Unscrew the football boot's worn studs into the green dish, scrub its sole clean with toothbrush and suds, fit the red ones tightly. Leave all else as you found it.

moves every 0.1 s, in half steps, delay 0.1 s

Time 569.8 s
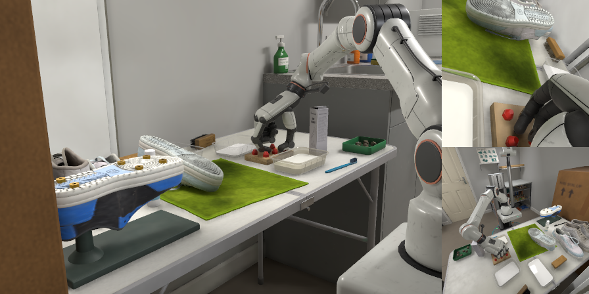C514 R542586575501600500403501476009t524545655i525589657m509562605r486557594l470555585e588495489

hold
Rt500505500i500495500
hold
Ri500495500
Rt500503500i501495500
Rt500498499i500499499
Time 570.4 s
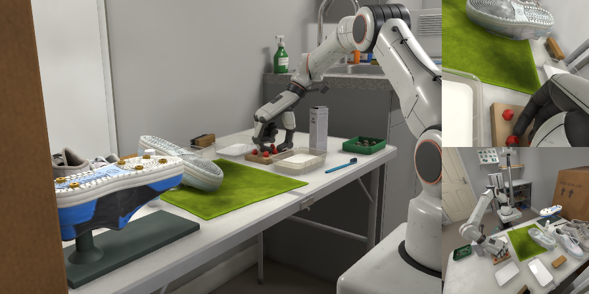C514 R542586575501600500403501476002t524549655i525584657m509562605r486557594l470555585e588495489

Rt501501498i501497498m500500499r500500499l500501499
Rt501502498m500500496r500500496l500501497
Rt501504499i501495499m500499495l501500496
R499496497m500500495r500500496l501501496
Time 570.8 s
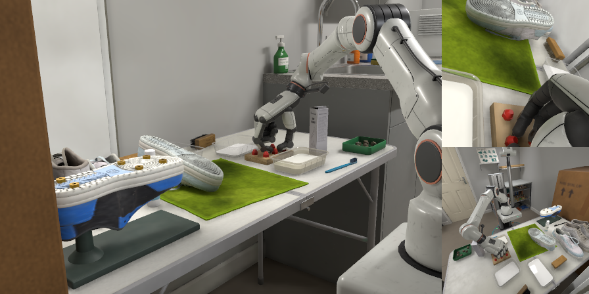C514 R542586575501600500403501476002t525549654i526583656m509562603r486557591l470556582e588495489

Rt500505498i500495498m500500495r500500496l501501496
R501492498t501507497i501494497m500500496r500500496l501501497
R501486498m500500496r500501496l500501497
R501480498m500500496r499501496l500501497
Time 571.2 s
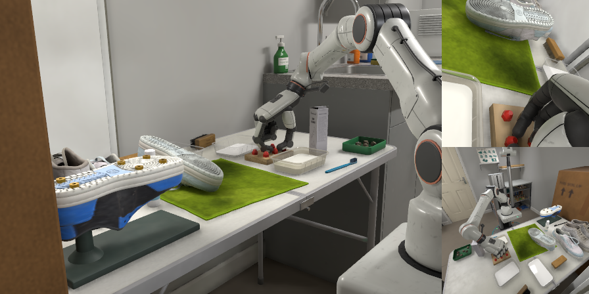C514 R542585575501600500403501476002t524549655i526582657m509562596r486557586l470557578e588495489

R501476498m500500496r499501496l500501497
R501470498m500500496r499501497l500501497
R499466497
R499472497m500502498r500502498l500501498
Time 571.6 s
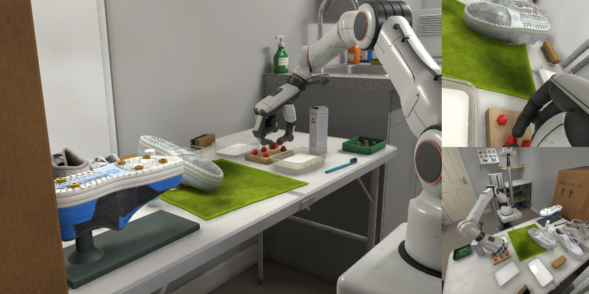C514 R542579575501600501403501476002t524549655i526582657m509562591r486558581l469559573e588494488

hold
R501496498
Rm500501499r499502499
hold
R499482497
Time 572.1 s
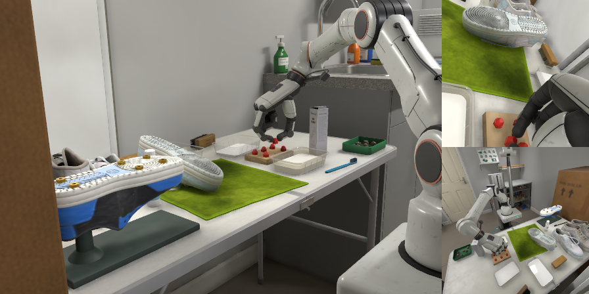C514 R542577575501600500403501476003t524549655i526582657m509564589r485561580l469560572e588493488

R498456496
R486438477500496500500
R466442444500490500500
R445456417500484500500
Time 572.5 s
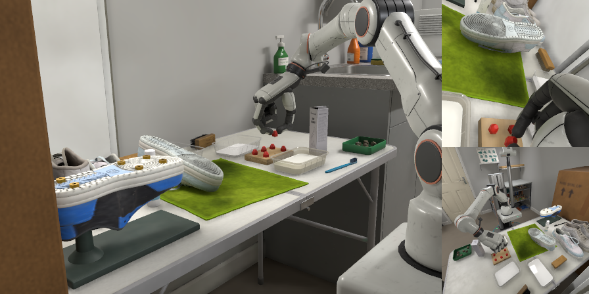C514 R540570573501600500403501475003t524549655i526582657m509564589r485561579l469560572e588491486

R438466403500482500500
R435472399498482499500
R435472399498482499500
R435474399497482501500
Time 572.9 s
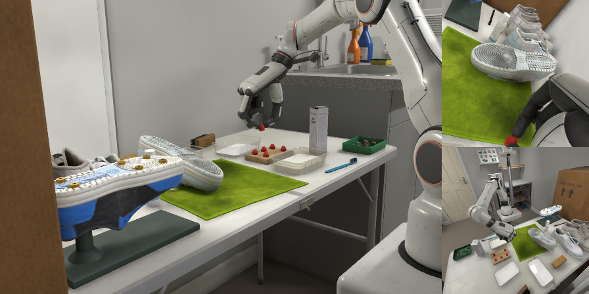C514 R526561551501600502408501461003t524549655i526582657m509564589r485561579l469560572e583477469

R435474399497480501500
R435474399497480501500
R435476399497482501500
R435476399497482501500
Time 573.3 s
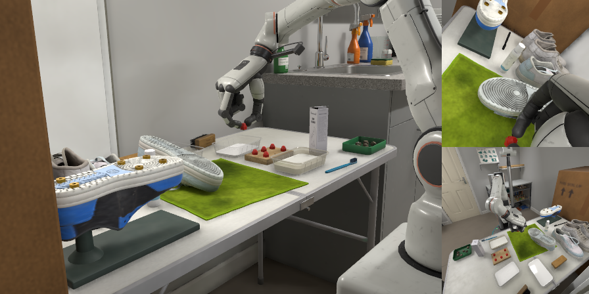C514 R511556530501600501414501448003t524549655i526582657m509564589r485561579l469560572e580471458

R437474400497482501500
R437474400499482502500
R435474399499482502500
R435474399497480501500
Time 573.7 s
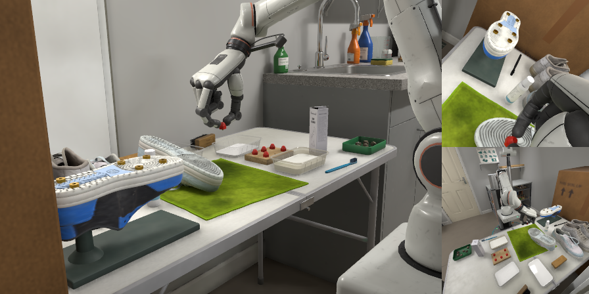C514 R497551508501600502422502437003t524549655i526582657m509564589r485561579l469560572e578468448

R435474399497480501500
R434474398497482501500
R437474400499482502500
R435474399499482502500
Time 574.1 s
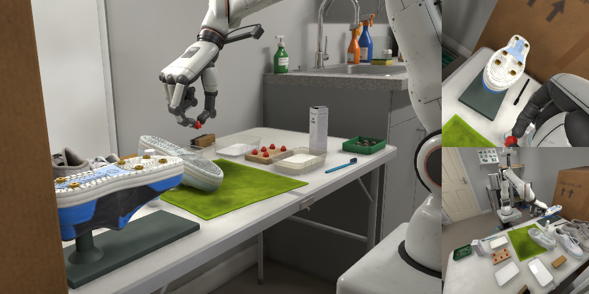C514 R484546489501600502431502428003t524549655i526582657m509564589r485561579l469560572e575467444

R435472399499482502500
R435472399496482502500
R436474402496482502500
R434476401499482502500
